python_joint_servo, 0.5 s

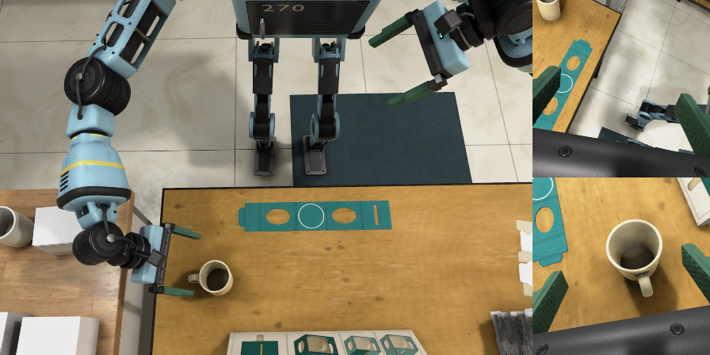R joints 92 35 -70 49 -65 76 -82, 642 -249 896, 5 68 -73, 100 -7 0, 110. L joints 88 47 -26 132 -71 86 8, 352 124 1179, 10 -73 -68, -97 -21 8, 110. Torso joints 439. Base. Camera 795 -75 1819, -35 -1 -93, -1 100 -1
right.servo_j([1.611, 0.617, -1.215, 0.850, -1.135, 1.326, -1.433])
right.gripper.move(0.110)
left.servo_j([1.536, 0.822, -0.460, 2.312, -1.244, 1.507, 0.134])
left.gripper.move(0.110)
torso.move(0.439)
base.move(0.000, 0.000, 0.000)

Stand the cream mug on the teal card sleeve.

right.servo_j([1.582, 0.465, -1.216, 0.620, -1.143, 1.306, -1.553])
right.gripper.move(0.100)
